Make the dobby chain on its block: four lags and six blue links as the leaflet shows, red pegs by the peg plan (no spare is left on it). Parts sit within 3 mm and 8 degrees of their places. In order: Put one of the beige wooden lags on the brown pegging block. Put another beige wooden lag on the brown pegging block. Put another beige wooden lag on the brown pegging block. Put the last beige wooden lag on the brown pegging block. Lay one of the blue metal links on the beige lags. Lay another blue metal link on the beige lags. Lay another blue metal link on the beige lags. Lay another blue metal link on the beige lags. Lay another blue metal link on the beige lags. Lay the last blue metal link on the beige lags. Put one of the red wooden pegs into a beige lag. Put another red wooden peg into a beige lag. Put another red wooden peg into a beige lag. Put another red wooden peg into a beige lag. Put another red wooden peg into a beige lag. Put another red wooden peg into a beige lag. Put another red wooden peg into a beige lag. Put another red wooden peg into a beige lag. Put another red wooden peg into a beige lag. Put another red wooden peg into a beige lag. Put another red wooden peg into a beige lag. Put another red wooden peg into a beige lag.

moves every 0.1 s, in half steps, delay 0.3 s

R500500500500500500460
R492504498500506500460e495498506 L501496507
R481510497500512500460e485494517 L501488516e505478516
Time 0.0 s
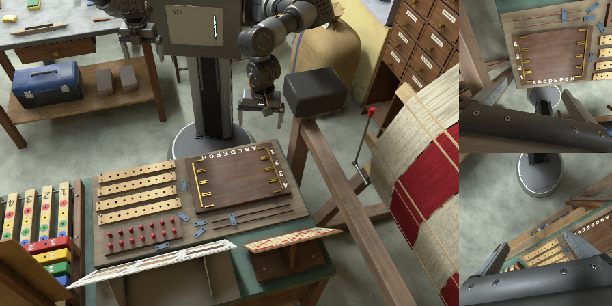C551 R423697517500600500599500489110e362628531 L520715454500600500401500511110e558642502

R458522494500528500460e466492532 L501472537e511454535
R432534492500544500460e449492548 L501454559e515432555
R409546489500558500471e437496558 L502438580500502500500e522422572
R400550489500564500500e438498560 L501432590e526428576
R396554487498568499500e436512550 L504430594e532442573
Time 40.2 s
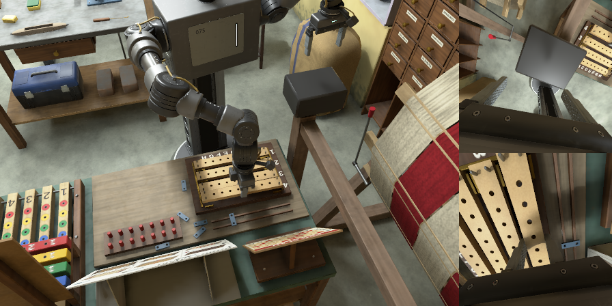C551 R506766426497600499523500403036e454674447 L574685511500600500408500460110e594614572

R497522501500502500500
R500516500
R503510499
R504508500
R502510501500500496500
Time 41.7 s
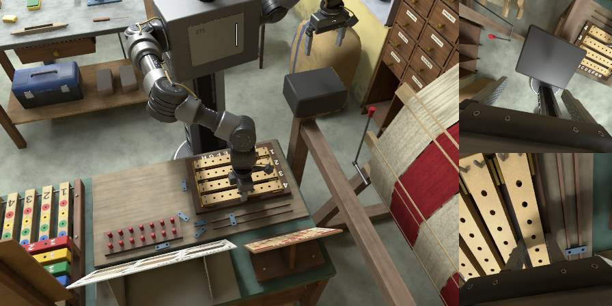C551 R506772427500600500522500403042e453678446 L574685511500600500408500460110e595614572

R498468499500502500500
R490462493500508500500
R476466485500516500500
R452478466500530500500
R431490451500544500514
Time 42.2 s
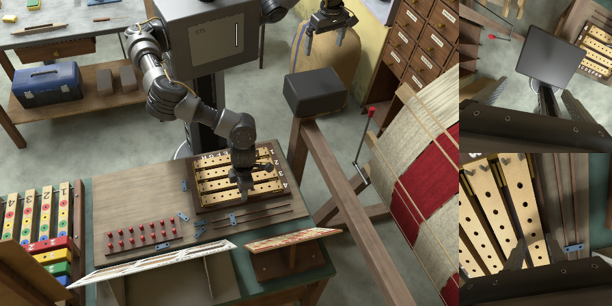C551 R505767426500600500520500402042e451675446 L574685511500600500408500460110e594614572

R416498441500554500500
R409498436500560500500
R408498435500560500500
R404498433500562500500
R407500437500560500500
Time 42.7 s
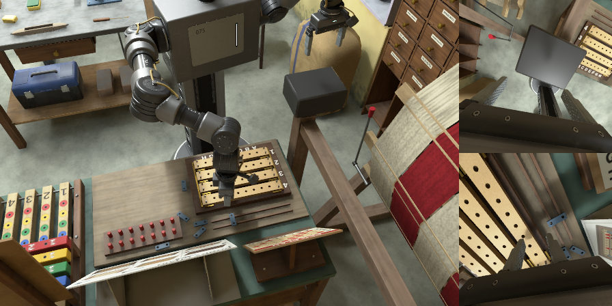C551 R487764413500600500479500402056e438675442 L574685511500600500408500460110e595614572

R405504436500562500500
R406506434500562500500
R406508434499562502500
R411506437499558502500
R414506440499556502500
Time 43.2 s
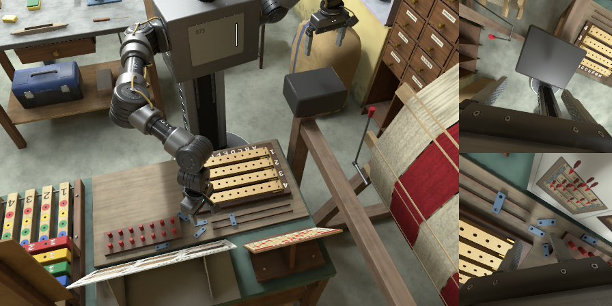C551 R464765397501600500433501426056e425678440 L574685511500600500408500460110e595614572

R424508446498548499500
R435514456500542500500
R448522465500534500500
R464526473499526502500
R478528482499516502500
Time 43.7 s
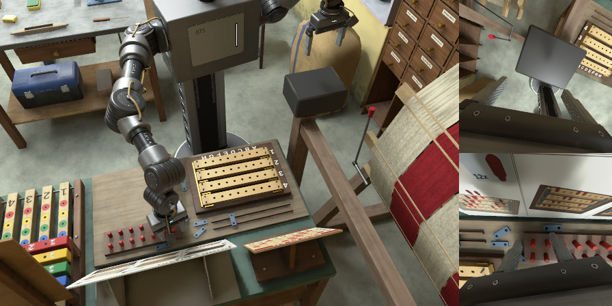C551 R445767383501600501408501460056e423683439 L573685511500600500408500460110e594614572

R489524490
R495514497
R498506499
hold
hold
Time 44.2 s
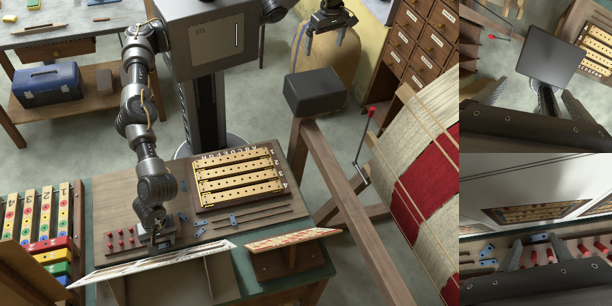C551 R441772380500600500405500469056e429690439 L574685511500600500408500460110e594614572

hold
R498502499500502500500
R496506500
R496516500
R498526499
R500524500
R500516500
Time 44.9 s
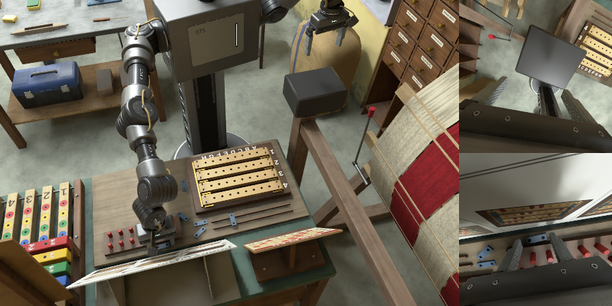C551 R441773380500600500405500470056e429691439 L574685511500600500408500460110e594614572

hold
R500502500
hold
R500500500500500500481
hold
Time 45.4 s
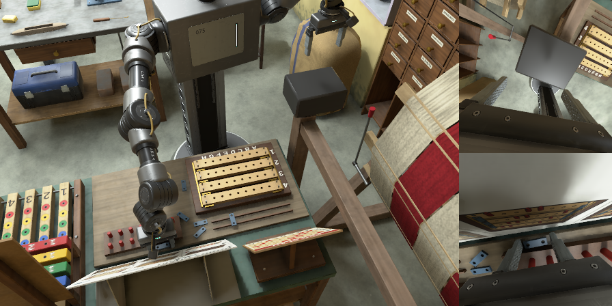C551 R441777380500600500405500470056e430694440 L574685511500600500408500460110e595614572

hold
hold
hold
hold
hold
hold
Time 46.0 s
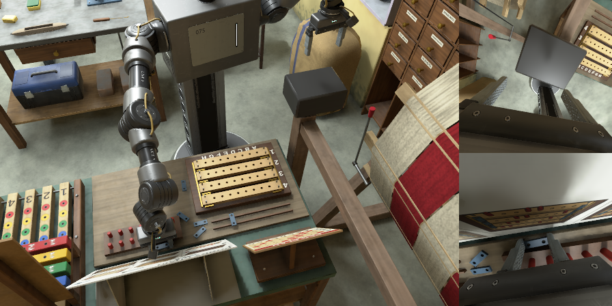C551 R441777380500600500405500470046e430694440 L574685511500600500408500460110e595614572

R502484501
R504466502
R509448509498496499500
R520446522500490500500
R543454542500478500500e446436499
R565468562500468500500
R579482579500462500500
R588488583501460498500e489468503
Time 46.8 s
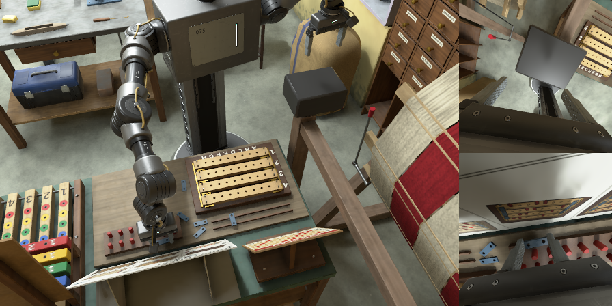C551 R445767384500600500407500464046e423684439 L573685511500600500408500460110e595614572

R590490584503458499500e513464505
R590492584503458499500
R590494584502458501500
R589496586500458500500
R588498583500458500500
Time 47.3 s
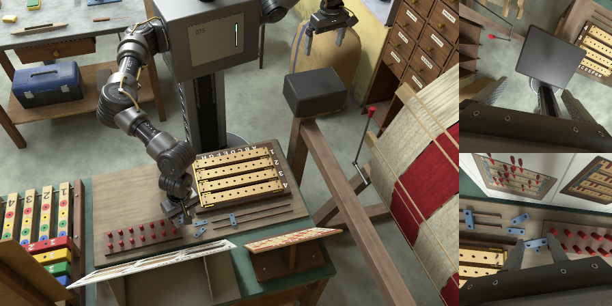C551 R463764401500600499422500438046e420674440 L574685511500600500408500460110e594614572

R590500584501456498500
R590500584503456499500
R588498583502458501500
R590498584500458500500
R590498584500458500500
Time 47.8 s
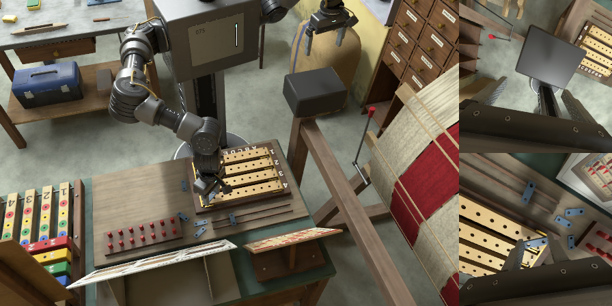C551 R484763422500600499449500414046e432672441 L574685511500600500408500460110e594614572

R587500585501458498500
R587500585502458501500e586492529
R588498583500458500500e586492533
R584498577500460500500e585494537
R578498571501464498500e576498536
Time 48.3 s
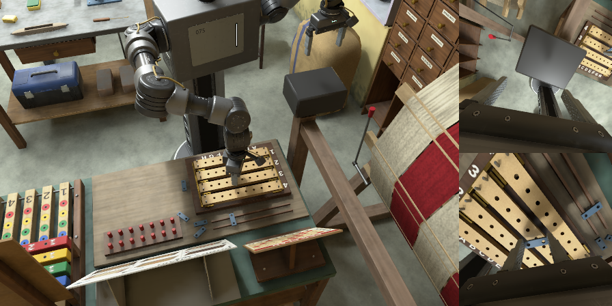C551 R505763442500600500482500402046e451671446 L574685511500600500408500460110e594614572

R566500563501468498500e567496536
R554500552500474500500
R545500543500478500500
R532502530500484500500
R521506520501490498500
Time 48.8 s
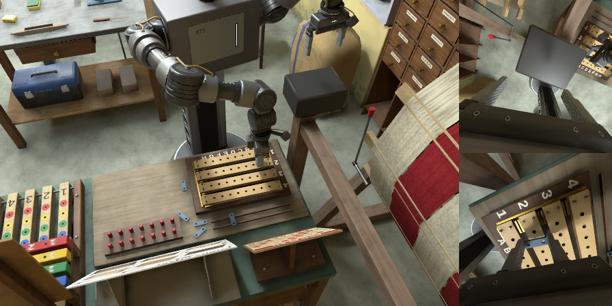C551 R524763460500600500513500401046e469670455 L574685511500600500408500460110e594614572

R509506509
hold
hold
hold
hold
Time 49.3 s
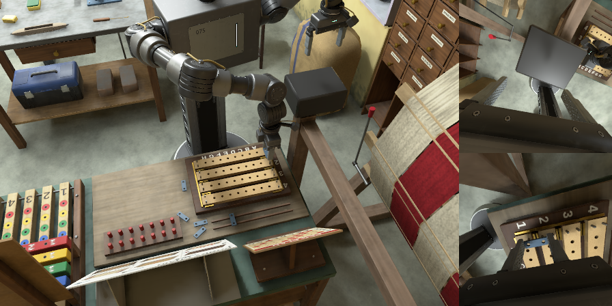C551 R530764466500600500523500403046e474671458 L574685511500600500408500460110e594614572

R502504501
R502508501500498500500
R502514501
R500518500
R500518500
R500514500
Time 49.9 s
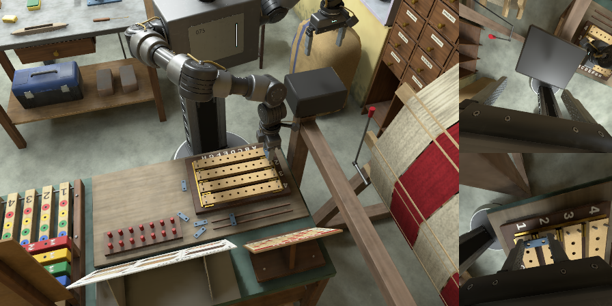C551 R530765466500600500524500403046e474672458 L574685511500600500408500460110e594614572

hold
hold
hold
R500500500499500502514
R500500500499500502503
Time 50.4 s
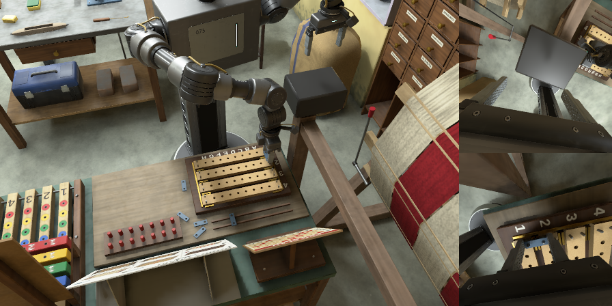C551 R530768466500600500524500403046e475674458 L574685511500600500408500460110e594614572

R494500499500500500500
R482500495
R474498493
R474496493
R482490495
R491480500
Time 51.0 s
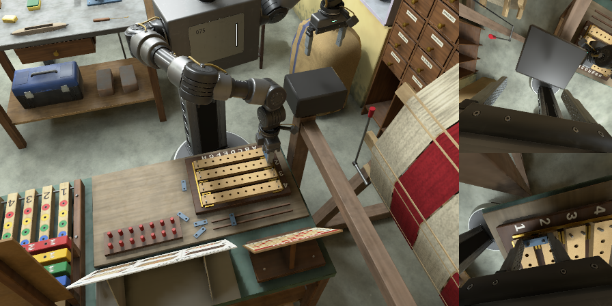C551 R529768465500600500524500403049e472673457 L574685511500600500408500460110e594614572

R494472495500504500500
R488468487500510500500
R471476469500522500500
R451488446500536500500
R433500425500550500503
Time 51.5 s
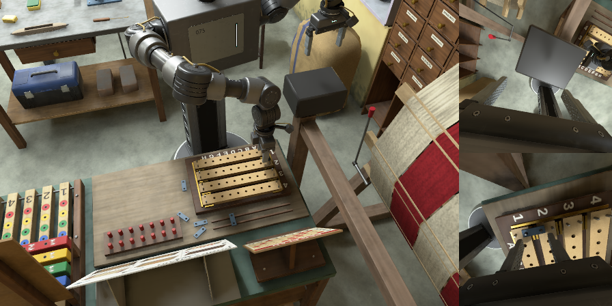C551 R525763464500600500521500402049e469670455 L574685511500600500408500460110e594614572

R424504416500558500500
R419504412500564500500
R419504412500564500500
R419504412500562500500
R419502412500562500500
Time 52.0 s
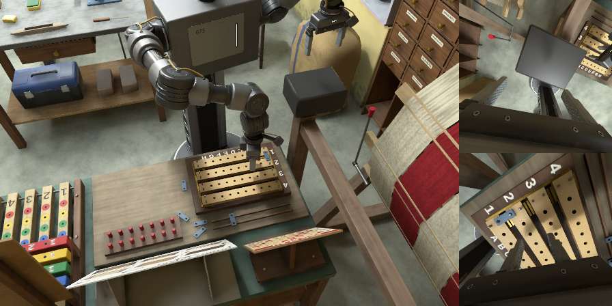C551 R512762449500600500485500401052e452671447 L574685511500600500408500460110e594614572

R419502409499564502500
R419504409499564502500e443504489
R421506412500562500500e452494493
R423506413500560500500e460494495
R430510422500554500500
